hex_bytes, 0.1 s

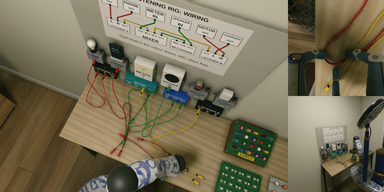R 149 1269 115, 0 100 0, 67 0 74, 49, tips 0 -33 134, 28 16 133, -28 16 133. Base. Camera 1282, 1 93 38, 100 -1 0

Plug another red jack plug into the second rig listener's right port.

800800800800800800A5F8008008007F07FD806800800800800800800
